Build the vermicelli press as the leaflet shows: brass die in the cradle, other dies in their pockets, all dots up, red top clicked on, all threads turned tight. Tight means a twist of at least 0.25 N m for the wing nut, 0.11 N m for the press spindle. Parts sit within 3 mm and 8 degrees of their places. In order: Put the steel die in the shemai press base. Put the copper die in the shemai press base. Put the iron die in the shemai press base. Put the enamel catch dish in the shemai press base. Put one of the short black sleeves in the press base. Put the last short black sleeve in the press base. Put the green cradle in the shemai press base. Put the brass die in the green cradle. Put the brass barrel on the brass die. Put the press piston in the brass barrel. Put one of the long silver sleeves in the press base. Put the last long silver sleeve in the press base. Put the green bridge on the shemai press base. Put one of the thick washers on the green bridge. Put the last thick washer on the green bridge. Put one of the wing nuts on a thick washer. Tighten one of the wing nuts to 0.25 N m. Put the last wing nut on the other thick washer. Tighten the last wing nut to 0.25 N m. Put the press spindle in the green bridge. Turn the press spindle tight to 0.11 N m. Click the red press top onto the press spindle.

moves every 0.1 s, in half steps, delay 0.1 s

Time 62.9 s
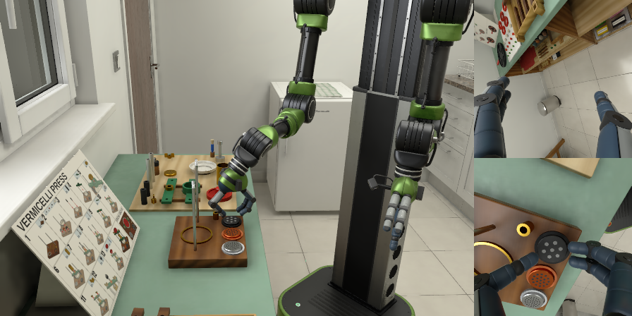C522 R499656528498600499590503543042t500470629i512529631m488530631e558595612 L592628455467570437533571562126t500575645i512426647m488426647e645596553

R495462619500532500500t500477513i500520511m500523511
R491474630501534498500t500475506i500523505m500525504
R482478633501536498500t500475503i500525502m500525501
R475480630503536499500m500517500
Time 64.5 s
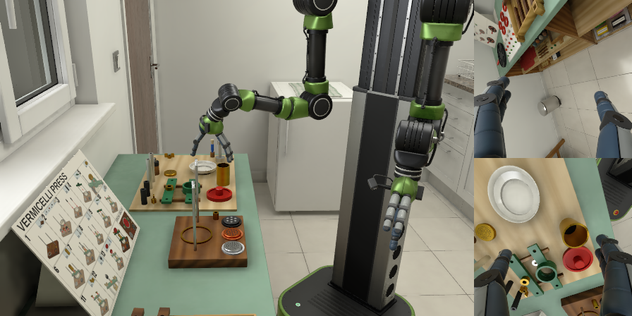C522 R478639611500600500594500465126t500426645i512574647m488574646e575596632 L592628455467570437533571562126t500575645i512426647m488426647e645596553

R455532617502534501500
R464558597502528501500
R473574572502518501500
R484572544502510501500
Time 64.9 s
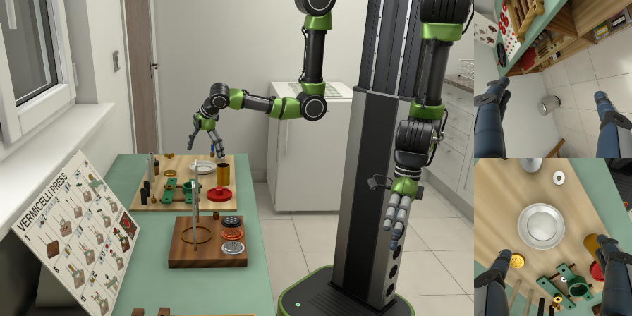C522 R471644630501600500585499448126t500425645i512574647m488574646e571597630 L592628455467570437533571562126t500575645i512426647m488426647e645596553

R493558521
R498536508
hold
R502504501500500500500
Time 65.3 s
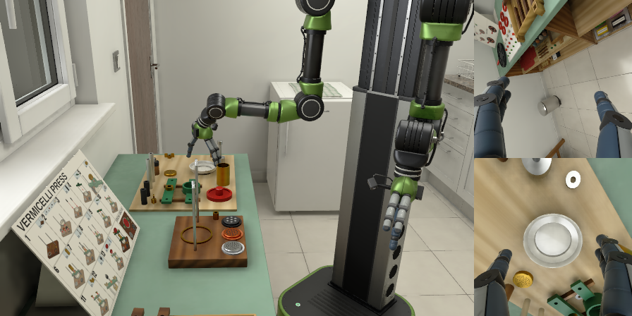C522 R468654636501600500583500444126t500425645i512574647m488574646e569597629 L592628455467570437533571562126t500575645i512426647m488426647e645596553

hold
hold
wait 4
R502508501t500505500i500495500m500495500
R502518501
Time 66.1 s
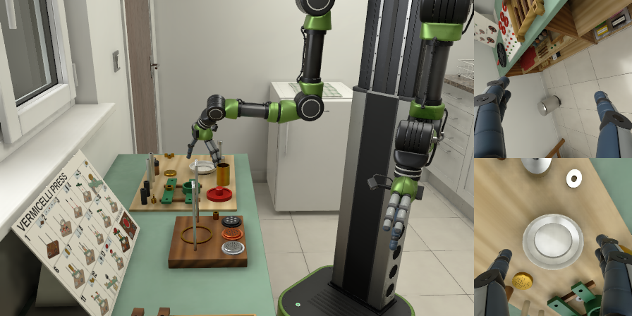C522 R469655636501600500583500444126t500426645i512573647m488574647e569597629 L592628455467570437533571562126t500575645i512426647m488426647e645596553

R502528501t500505500m500495500
R502530501t500505500i500497499m500495500
R503530499t500505500i500496500m500495500
R502524501t500505500i500496500m500496500
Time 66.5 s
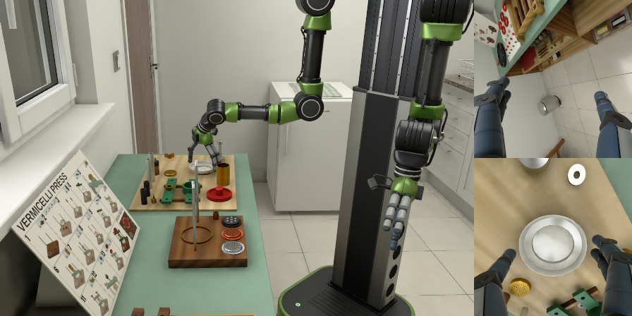C522 R469660636501600500583499444116t500433646i512567647m488566647e569597629 L592628455467570437533571562126t500575645i512426647m488426647e645596553

R502516501t500505500i500496500m500496500
Rt500505500i500496500m500496500
Rt500505500i500496500m500496500
Rt500505500i500496500m500496500
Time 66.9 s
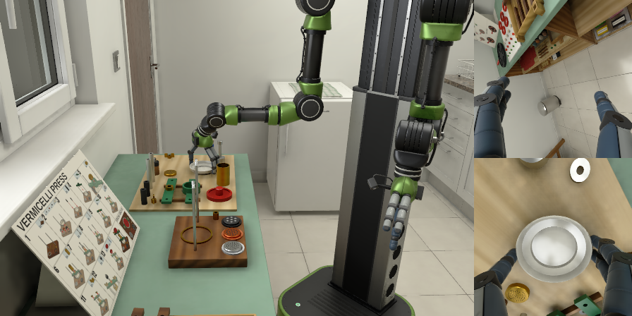C522 R469662636501600500583500444105t500439646i512562647m488561647e568597629 L592628455467570437533571562126t500575645i512426647m488426647e645596553

Rt500499500i500496500m500501500
Rt500499500i500496500m500501500
Rt500504500i500499500m500497500
Rt500510501i500498501m500494501
Rt500512501i500495501m500492501
Rt500510501i500493501
Ri500491501m500491501
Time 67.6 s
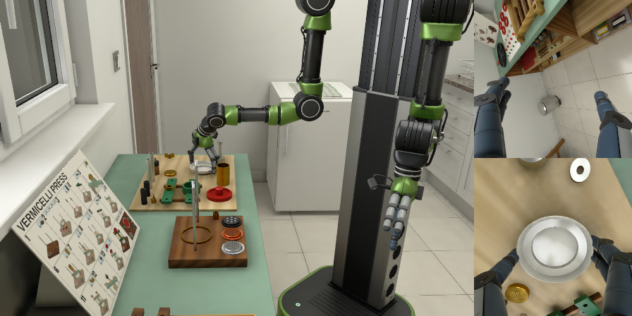C522 R469662636501600500583500444099t500443645i512559647m488560647e569597629 L592628455467570437533571562126t500575645i512426647m488426647e645596553

hold
Ri500492501
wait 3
R502490501
R502480501
R502460501
R503440499
R502410497
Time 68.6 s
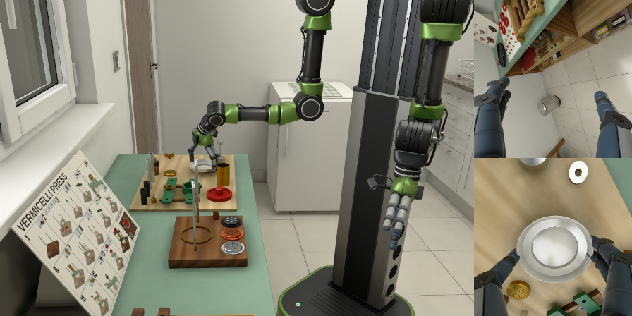C522 R469660636501600500583500444099t500443645i512559647m488560647e569597629 L592628455467570437533571562126t500575645i512426647m488426647e645596553

R503386490500498500500
R505374475500490500500
R507372460500482500500
R509380439500474500500
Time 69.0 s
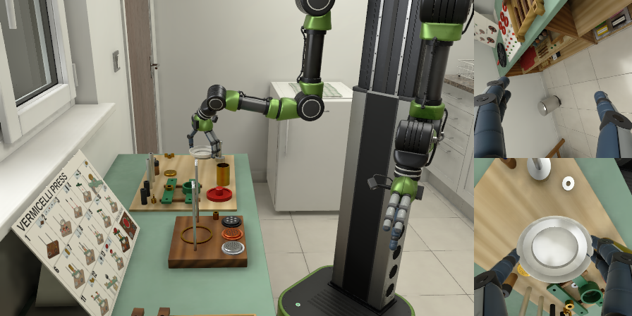C522 R469643634500600500584500445099t500443645i512559647m488560647e569597629 L592628455467570437533571562126t500575645i512426647m488426647e645596553

R510390421500472500500
R512408401498470499500
R516426387498470499500
R517444376498470499500
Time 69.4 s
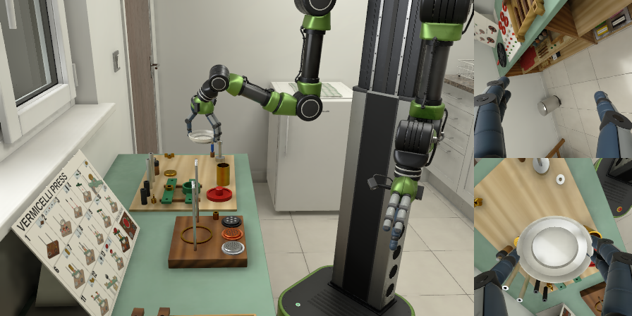C522 R470624621500600501591501459099t500443645i512559647m488560647e566597629 L592628455467570437533571562126t500575645i512426647m488426647e645596553

R518454370501470498500
R518462367501470498500
R517466365498470499500
R519468366498470499500
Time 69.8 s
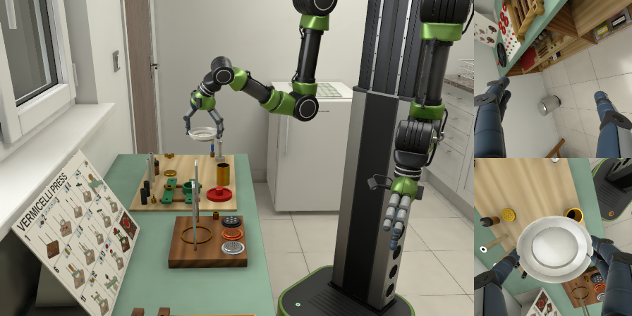C522 R473615600500600501597500475099t500443645i512559647m488560647e561596626 L592628455467570437533571562126t500575645i512426647m488426647e645596553

R519468366498470499500
R519466366498470499500
R517468365498472499500
R517468365498472499500
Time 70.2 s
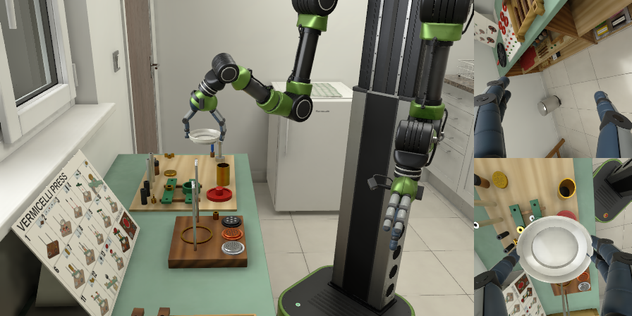C522 R475610577500600501600500493099t500443645i512559647m488560647e554595620 L592628455467570437533571562126t500575645i512426647m488426647e645596553

R514468365498470499500
R511466366498470499500
R509466367498470499500
R504466367498470499500
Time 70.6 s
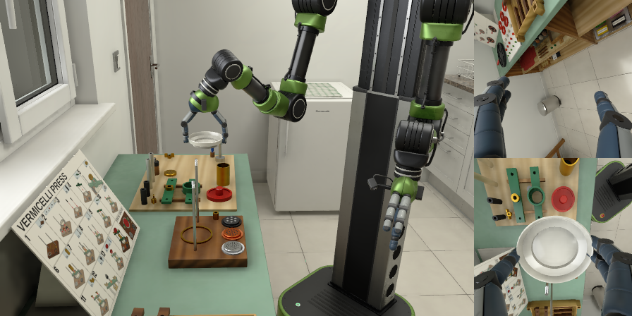C522 R477605554500600501599500510099t500443645i512559647m488560647e547592608 L592628455467570437533571562126t500575645i512426647m488426647e645596553

R500466367497470501500
R492468367497470501500
R487476369497472501500
R483508380500472500500
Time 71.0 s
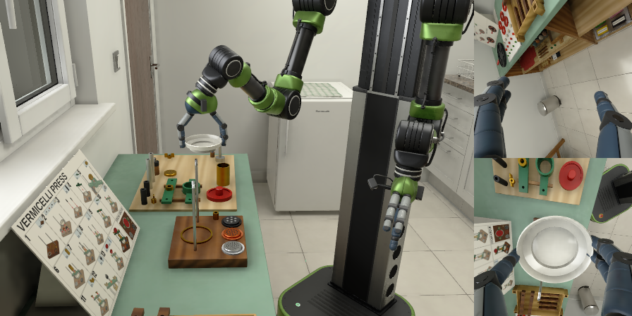C522 R477599531500600501596499527099t500443645i512559647m488560647e540586594 L592628455467570437533571562126t500575645i512426647m488426647e645596553

R482546393500470500500
R486588423500470500500
R490614448497472501500
R496630475497474501500
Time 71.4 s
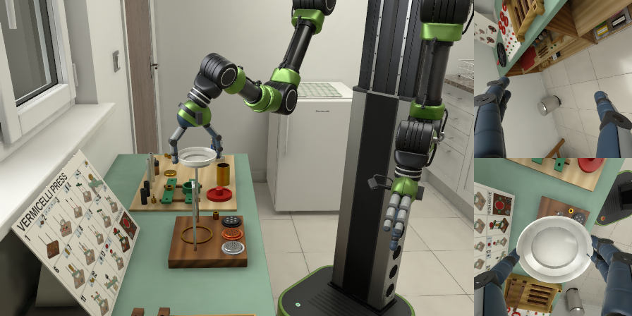C522 R474605511501600502590498544099t500443645i512559647m488560647e536579584 L592628455467570437533571562126t500575645i512426647m488426647e645596553

R499636490497478501500
R499638502497486501500
R500640504
R499636506497498501500
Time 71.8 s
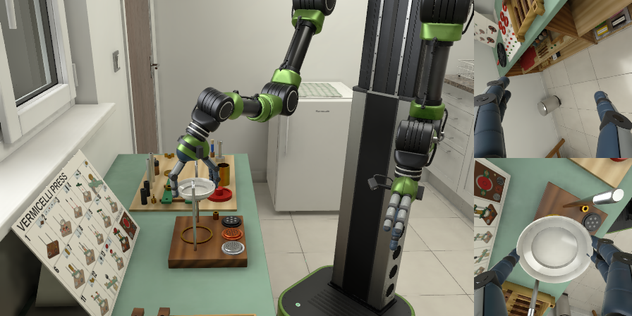C522 R473627507500600502583499555099t500443645i512559647m488560647e537581586 L592628455467570437533571562126t500575645i512426647m488426647e645596554

R500624504
R502600505
R502570505
R502540505
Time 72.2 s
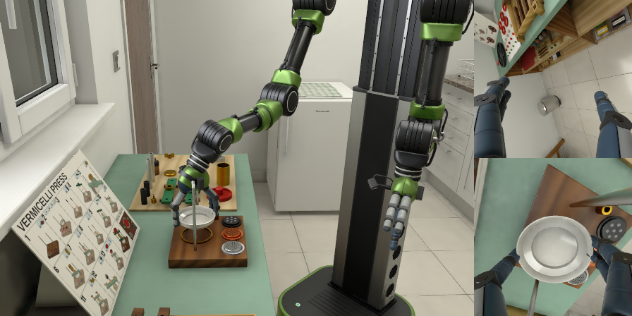C522 R473648507501600502583499556099t500443645i512559647m488560647e537581586 L592628455467570437533571562126t500575645i512426647m488426647e645596553

hold
hold
hold
hold
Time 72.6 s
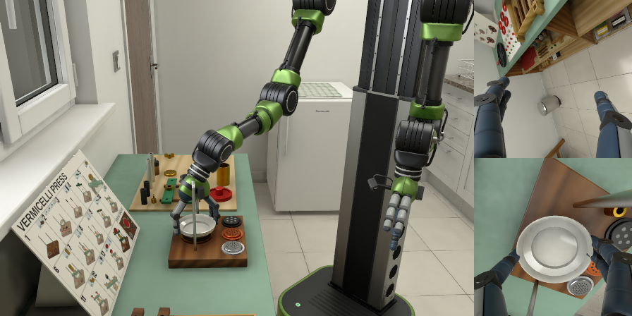C522 R473654508500600501583499556099t500443645i512559647m488560647e537580586 L592628455467570437533571562126t500575645i512426647m488426647e645596553

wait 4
R501506503
R500516500
R500520500
R500518500
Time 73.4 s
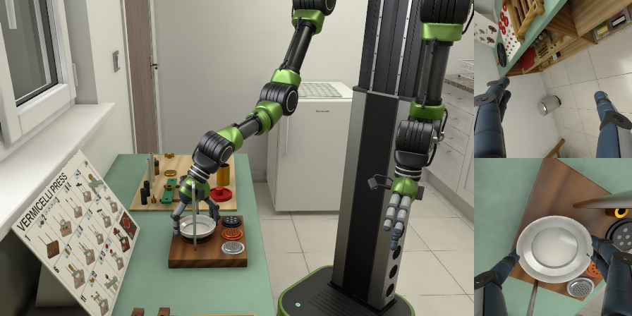C522 R473655508500600501583499556099t500443645i512559647m488560647e537580586 L592628455467570437533571562126t500575645i512426647m488426647e645596553

hold
R501504503
hold
hold
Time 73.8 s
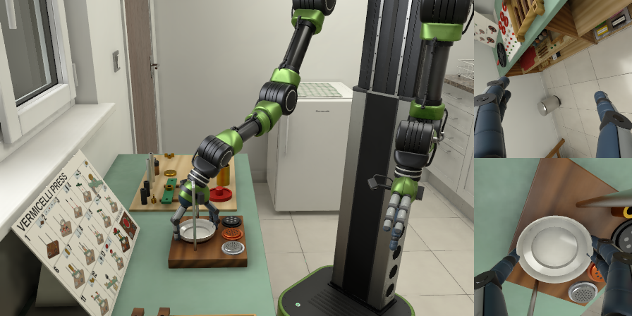C522 R473658508500600501583499556099t500443645i512559647m488560647e536580585 L592628455467570437533571562126t500575645i512426647m488426647e645596553

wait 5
Rt500504501i500496501m500496501
R501496503t500501500i500500501m500500501
Rt500499500i500502500m500502500
Rt500497500i500502500m500502500
Rt500496500i500503500m500503500
R502496501t500490500i500508500m500507500
R502486501t500488500i500510500m500509500
R502474501t500491500i500505500m500505500
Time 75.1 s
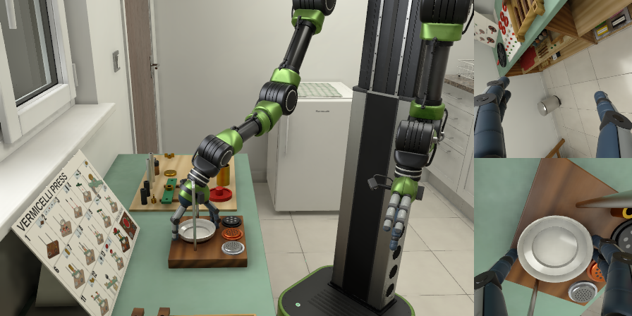C522 R473657508500600501583499556116t500434646i512567647m488567647e536580585 L592628455467570437533571562126t500575645i512426647m488426647e645596553

R501460503i500501500
R501450503
R501450503
R501458503
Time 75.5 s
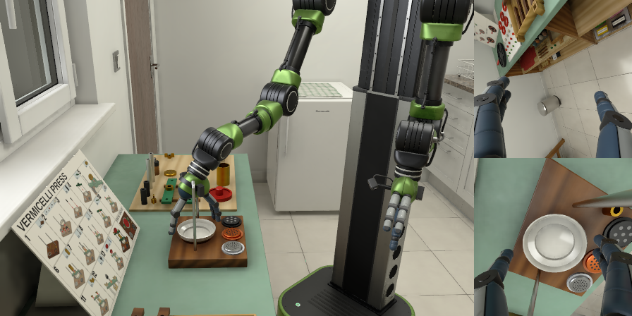C522 R473651508500600501583500556126t500428645i512570647m488570647e537581586 L592628455467570437533571562126t500575645i512426647m488426647e645596553

R501472503
hold
hold
hold
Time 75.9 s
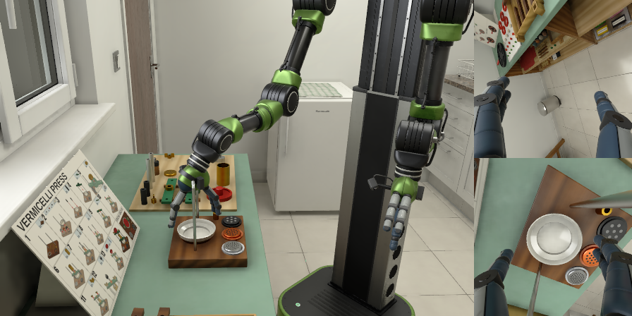C522 R473646508500600501583499556125t500428645i512570647m488570647e538581587 L592628455467570437533571562126t500575645i512426647m488426647e645596553

hold
Ri500501500m500501500
Rt500499500i500502500m500502500
Rt500498500i500503500m500503500
Rt500497500i500503500
Rt500498500
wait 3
R502482501t500505500i500495500m500496500
R501460503t500512500i500488500m500488500
R501430507t500512500m500488500
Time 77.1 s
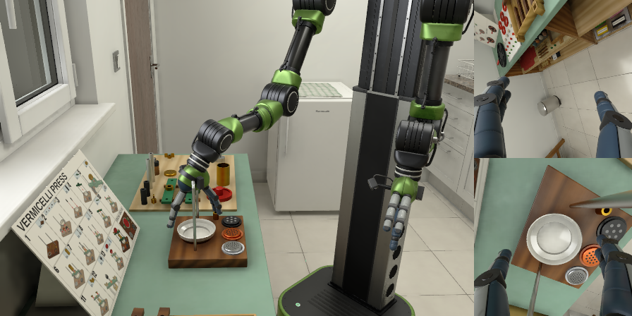C522 R473646508500600501583499556126t500426646i512573647m488573647e538581587 L592628455467570437533571562126t500575645i512426647m488426647e645596553

R501406514500502500500t500511499i500490499m500489499
R502390533501512498500t500511500i500490500m500489500
R500392553501520498500t500512500i500489500m500489500
R498420581501526498500t500512500i500489500m500488500
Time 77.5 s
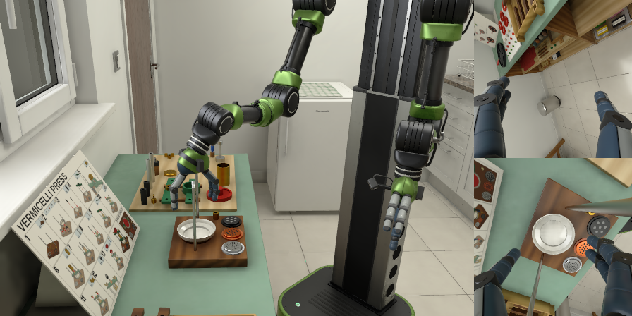C522 R473632510500600501584500554099t500441645i512558647m488557647e538582589 L592628455467570437533571562126t500575645i512426647m488426647e645596553

R493458606501530498500t500512500i500489500m500488500
R477492622501530498500t500512500i500489500m500488500
R460512624503530499500t500512500i500489500m500488500
R442522619503530499500t500512500i500488500m500488500
